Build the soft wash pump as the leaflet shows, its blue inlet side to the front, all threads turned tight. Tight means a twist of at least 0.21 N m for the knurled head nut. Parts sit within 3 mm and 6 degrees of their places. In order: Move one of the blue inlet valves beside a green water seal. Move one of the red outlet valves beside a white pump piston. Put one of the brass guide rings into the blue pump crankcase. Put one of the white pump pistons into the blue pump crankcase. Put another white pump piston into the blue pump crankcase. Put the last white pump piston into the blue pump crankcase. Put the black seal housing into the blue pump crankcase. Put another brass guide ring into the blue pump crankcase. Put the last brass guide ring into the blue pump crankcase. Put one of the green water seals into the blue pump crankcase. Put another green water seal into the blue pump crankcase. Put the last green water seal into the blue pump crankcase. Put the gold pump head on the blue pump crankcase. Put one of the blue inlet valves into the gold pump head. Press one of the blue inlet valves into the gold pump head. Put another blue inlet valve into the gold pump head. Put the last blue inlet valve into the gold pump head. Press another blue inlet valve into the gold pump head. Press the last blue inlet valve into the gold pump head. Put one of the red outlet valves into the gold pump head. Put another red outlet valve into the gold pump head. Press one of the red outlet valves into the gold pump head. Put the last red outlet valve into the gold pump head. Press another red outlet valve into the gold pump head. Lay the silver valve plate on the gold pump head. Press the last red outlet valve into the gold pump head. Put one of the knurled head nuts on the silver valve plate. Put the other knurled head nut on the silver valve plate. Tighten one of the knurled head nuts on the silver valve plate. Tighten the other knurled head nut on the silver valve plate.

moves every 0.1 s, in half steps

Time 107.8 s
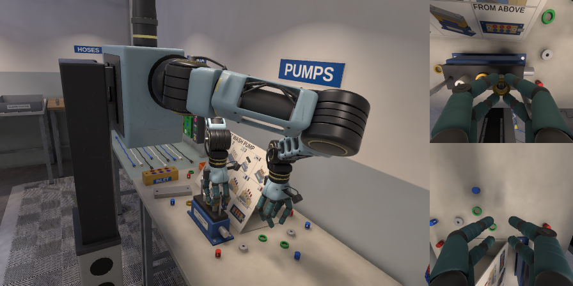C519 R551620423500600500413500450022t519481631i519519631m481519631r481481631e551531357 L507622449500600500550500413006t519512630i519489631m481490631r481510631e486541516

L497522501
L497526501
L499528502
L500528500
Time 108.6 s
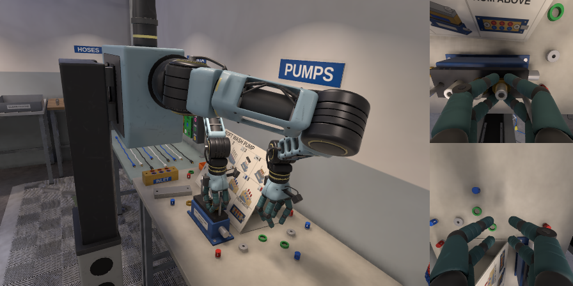C519 R551620423500600500413500450022t519481631i519519631m481519631r481481631e551531357 L507629449500600500550500414006t519511630i519489631m481490631r481510631e486545514

hold
Li500501500m500501500r500499500
Lt500499500i500499500m500499500r500499500
Lt500502500i500498500m500498500r500502500
Lt500505500i500495500m500495500r500505500
Lt500508500i500492500m500492500r500509500
Li500492500m500491500r500510500
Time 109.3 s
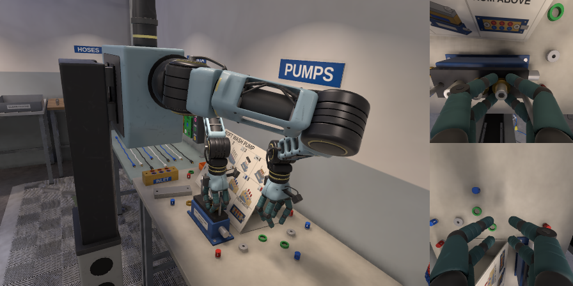C519 R551620423500600500413500450022t519481631i519519631m481519631r481481631e551531357 L507629449500600500550500413013t519516630i519486631m481486630r481513630e486545514

Li500492501m500492501r500510501
Lt500502501m500494501
Li500496501m500495501r500505501
Lt500499500i500502500m500501500r500499500
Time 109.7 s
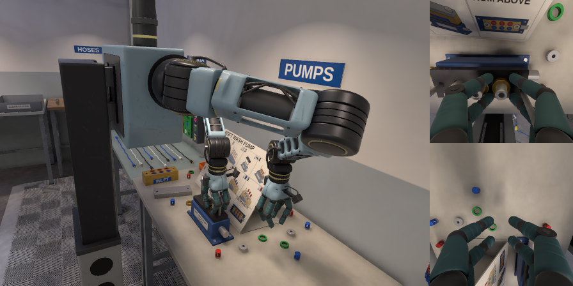C519 R551620423500600500413500450022t519481631i519519631m481519631r481481631e551531357 L507629449500600500550500413024t519519631i519479631m481479631r481522631e486545514

L497492501i500504499m500504499r500496499
L497470501
L498440508i500501500m500501500r500499500
L496414520i500499501
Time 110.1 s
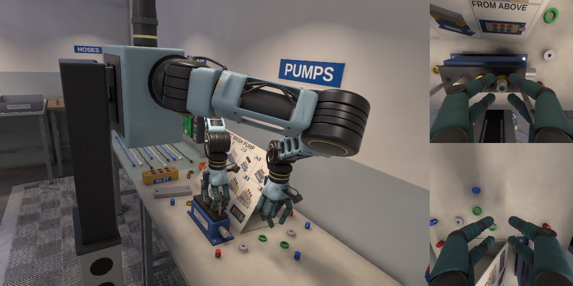C519 R551620423500600500413500450022t519481631i519519631m481519631r481481631e551531357 L506622449500600500550500414020t519519631i519482631m481482630r481518630e486542516

L493402544
L489402567
L483416591
L477434608
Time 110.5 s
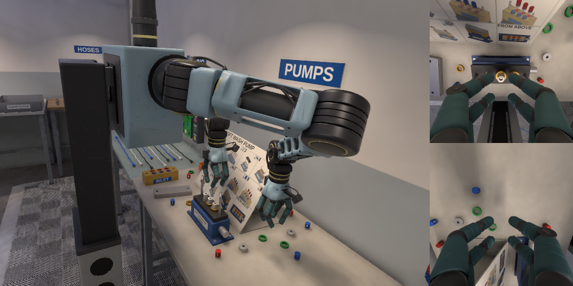C519 R551620423500600500413500450022t519481631i519519631m481519631r481481631e551531357 L505607460501600500550499414021t519519631i519481631m481481631r481519631e481532527

L468458619e408436596
Re499482493 L459484623e397450590
L453512622501500503500e386468582
L449536616e386480569
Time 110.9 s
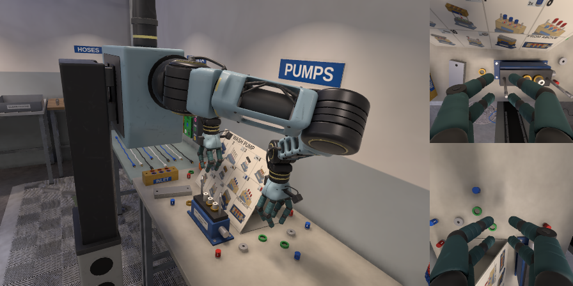C519 R551620423500600500413500450022t519481631i519519631m481519631r481481631e551531357 L499604480501600500550499413021t519519631i519481631m481481631r481519631e465526541

L453558602
L462574580
L472578553
L484570530
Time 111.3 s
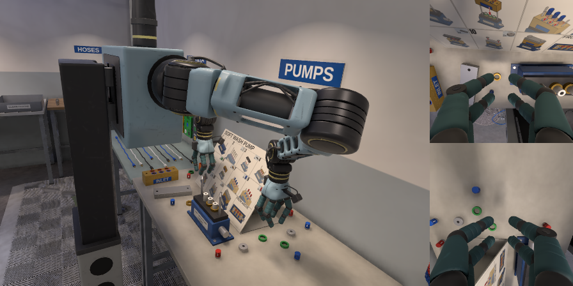C519 R551620423500600500413500450022t519481631i519519631m481519631r481481631e551531357 L493615493500600500550500413021t519519631i519481631m481481631r481519631e453529548

L492552514
hold
hold
hold
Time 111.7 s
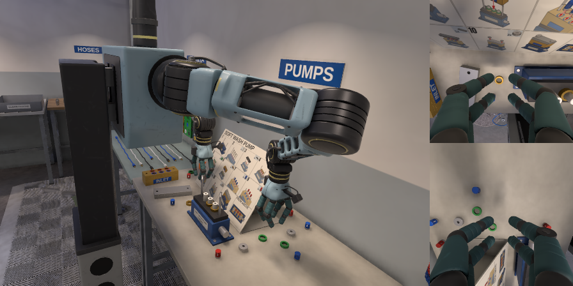C519 R551620423500600500413500450022t519481631i519519631m481519631r481481631e551531357 L492620494500600500550500413021t519519631i519481631m481481631r481519631e452532547

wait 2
L499502497
R498500499e498492487 Le490488506
Re497498485 Le490492506
Re494506481 Le486498509
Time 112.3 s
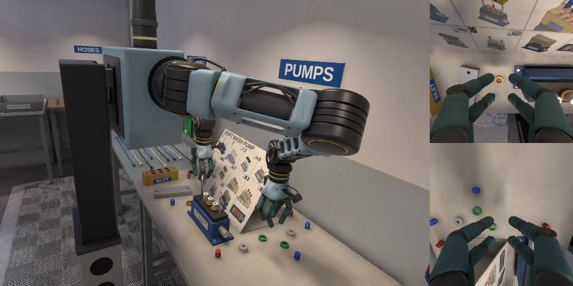C519 R551620423500600500413500450022t519481631i519519631m481519631r481481631e551531356 L492620494500600500550500413021t519519631i519481631m481481631r481519631e452533548

Re494510481 L500500500e484500509
Re493516478 Le481506510
R499502502e493520478 Le480510508
Re492522477 Le479514509
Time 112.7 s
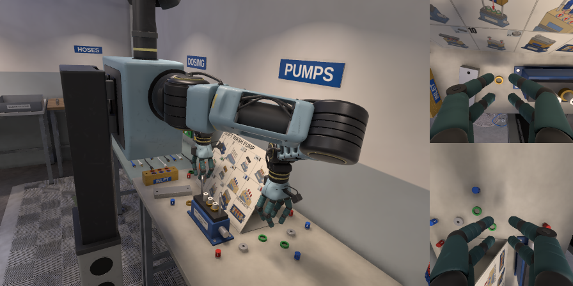C519 R551620423500600500413500450022t519481631i519519631m481519631r481481631e551536354 L492620494500600500550500413021t519519631i519481631m481481631r481519631e450536549

Re492524480 Le479514509
Re492522482 L498504499e478514507
Re492522482 Le481510506
Re492518485 Le484508505
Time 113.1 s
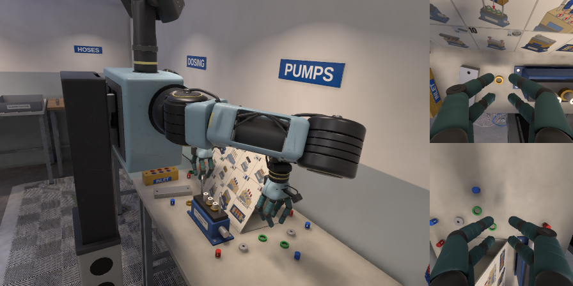C519 R551620423500600500413500450022t519481631i519519631m481519631r481481631e550541352 L492620494500600500550500413021t519519631i519481631m481481631r481519631e448541549

Re493514487 Le487506502
R500504500 L500504500
Re495502493 Le489496503
hold
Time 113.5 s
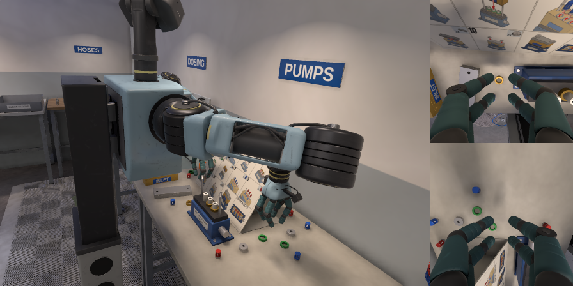C519 R551620423500600500413500450022t519481631i519519631m481519631r481481631e549544351 L492620494500600500550500413021t519519631i519481631m481481631r481519631e447543550

hold
R497504501
R497504501 L498504499
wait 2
R504500505 L491506495
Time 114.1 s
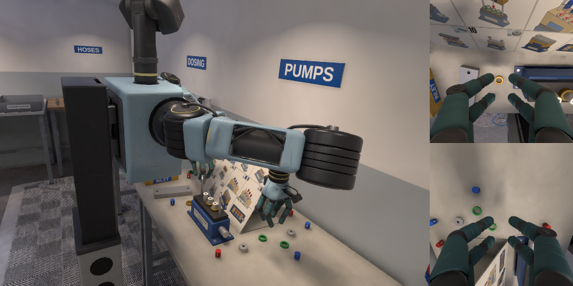C519 R551620423500600500413500450022t519481631i519519631m481519631r481481631e549545351 L492620494500600500550500413021t519519631i519481631m481481631r481519631e446544550

R513504509 L480514491
R529528518 L464544487
R542556527 L450578483
R554578535 L447598481
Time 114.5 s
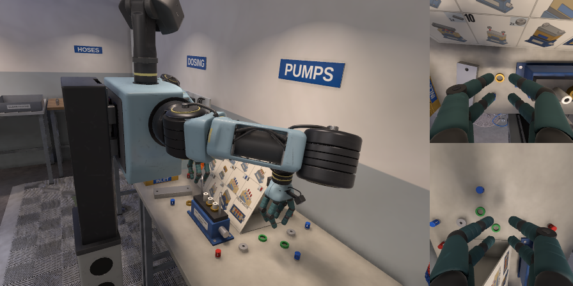C519 R555623425500600500413499450022t519481631i519519631m481519631r481481631e551546354 L487625493500600500550500413021t519519631i519481631m481481631r481519631e446547550

R561586539 L453600482
R561582539 L466586487e504524497
R555570536 L478566490
R539558525 L488542493
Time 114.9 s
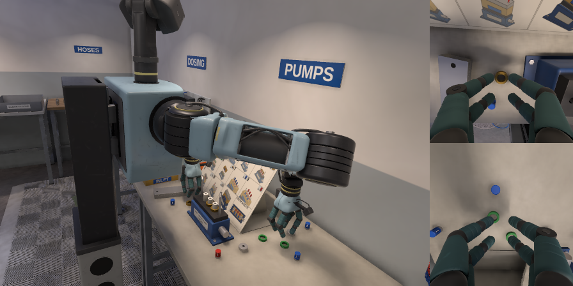C519 R564636432499600499413499450022t519481631i519519631m481519631r481481631e554551364 L481640490499600500550501413021t519519631i519481631m481481631r481519631e448554549

R524546515
R510532507
hold
hold
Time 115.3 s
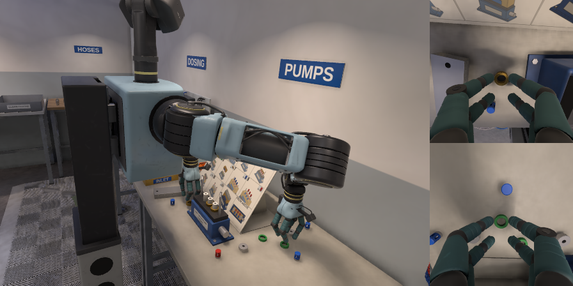C519 R567642434500600500413499450022t519481631i519519631m481519631r481481631e555554368 L481642490500600500550500413021t519519631i519481631m481481631r481519631e448555549

hold
hold
R500518500 L500518500
R498532499 L502534501
R498544499 L500546500
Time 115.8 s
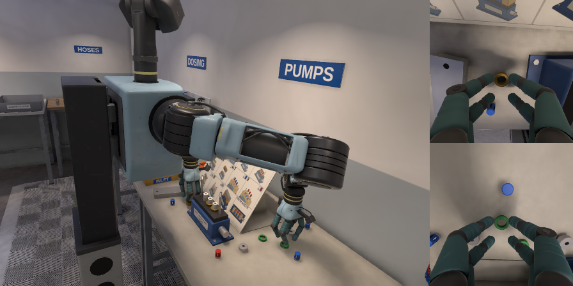C519 R567644434500600500413500450022t519481631i519519631m481519631r481481631e555555369 L481644490500600500550500413021t519519631i519481631m481481631r481519631e449556548

R498548499 L501548498
R500538500 L499538497
R500526500t500506500i500494500m500494500r500506500 L500526500t500496500i500506499m500504500r500496500e492502502
R500514500
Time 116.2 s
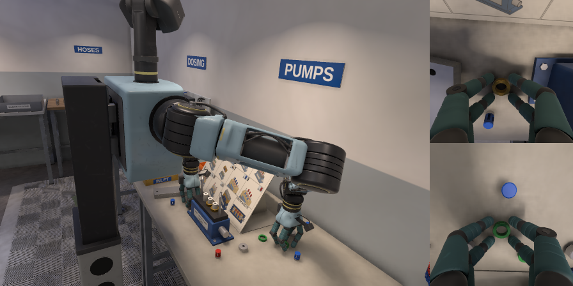C519 R568650434500600500413500450021t519482631i519518631m481518631r481482631e554558371 L481650490499600500550501413020t519518631i519481631m481482631r481519631e450560547

Rt500506500 L500510500t500496500i500505500m500504500r500496500
Rt500502499i500498499m500498499r500502499 Lt500496500i500505500m500504500r500496500
Rt500503499i500496499m500496499r500504499 Lt500496500i500504500m500504500r500496500
Ri500496499m500496499r500504499 Lr500496500
